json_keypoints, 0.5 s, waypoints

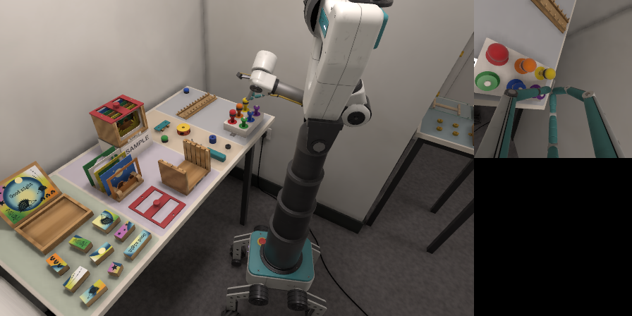R 201 -469 935, 11 -60 -79, -54 -70 46, 5, tips 0 -12 199, 5 3 199, -8 5 199. Base. Camera 180 680 1595, 5 -74 -68, -99 -11 4
{"arm": {"points": [188.0, -397.0, 1030.2, 207.6, -460.4, 929.4, 194.0, -478.0, 941.0], "thumb": [0.0, -11.9, 199.3], "index": [4.9, 2.7, 199.4], "middle": [-8.0, 4.6, 199.5]}, "base": [0.0, 0.0, 0.000]}

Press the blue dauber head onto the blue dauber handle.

{"arm": {"points": [188.5, -396.8, 1029.8, 206.5, -461.7, 929.9, 195.3, -476.1, 939.4], "thumb": [0.0, -3.6, 199.6], "index": [2.2, 1.1, 199.3], "middle": [-2.3, 1.2, 199.8]}, "base": [-0.3, -0.1, 0.000]}
